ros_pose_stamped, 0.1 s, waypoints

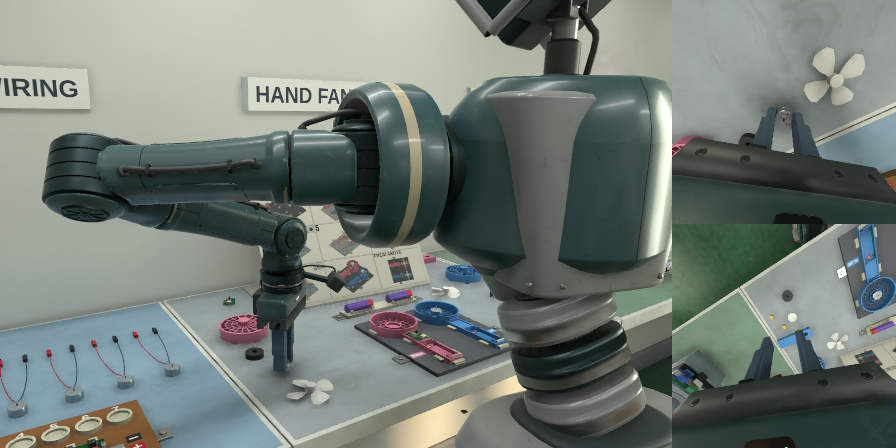R 379 -331 231, 0 0 -100, 0 100 0, 32. L 283 278 25, 0 0 -100, -86 50 0, 23. Base. Camera -486 440 417, 93 -30 -21, -31 -95 1
right_pose: {position: {x: 0.3787, y: -0.3314, z: 0.2311}, orientation: {x: 0.001, y: 1.000, z: 0.002, w: 0.000}}
right_gripper: {position: 0.0319}
left_pose: {position: {x: 0.2832, y: 0.2782, z: 0.0247}, orientation: {x: -0.498, y: 0.867, z: 0.000, w: 0.002}}
left_gripper: {position: 0.0232}
base: {forward: 0.0000, left: 0.0000, turn_left: 0.000}

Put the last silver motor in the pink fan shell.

right_pose: {position: {x: 0.3786, y: -0.3315, z: 0.2311}, orientation: {x: 0.001, y: 1.000, z: 0.002, w: 0.000}}
left_pose: {position: {x: 0.2857, y: 0.2721, z: 0.0387}, orientation: {x: -0.498, y: 0.867, z: 0.001, w: 0.003}}
left_gripper: {position: 0.0201}
base: {forward: 0.0001, left: 0.0002, turn_left: 0.000}
